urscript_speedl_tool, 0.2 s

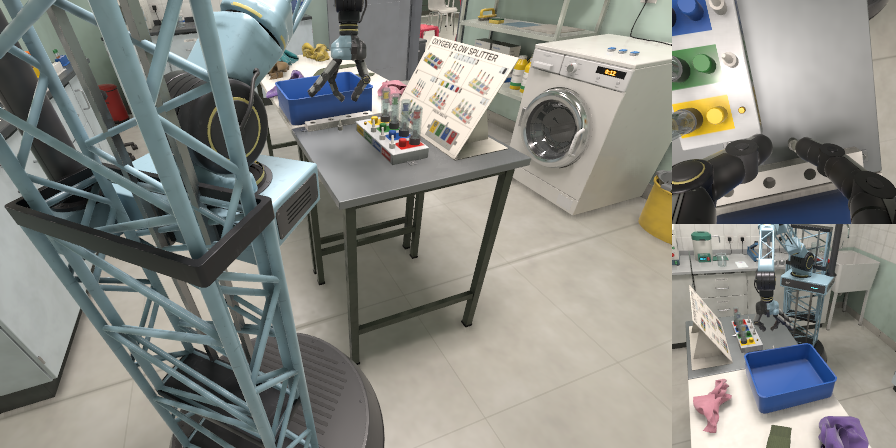R 21 356 1204, -5 98 -18, -99 -7 -10, 21, tips 0 -23 175, 30 122 160, 0 21 178, -30 122 159. Base. Camera 1290, -3 60 80, 100 5 0

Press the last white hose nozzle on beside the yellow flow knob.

speedl(in_tool([-0.134, 0.069, 0.108, 0.24, 0.08, -1.37]), a=5)
rq_move(220)
set_thumb([0.000, 0.000, 0.000])
set_index([0.000, 0.000, 0.000])
set_middle([0.000, 0.000, 0.000])
set_ring([0.000, 0.007, -0.007])
set_base([0.000, 0.000, 0.00])
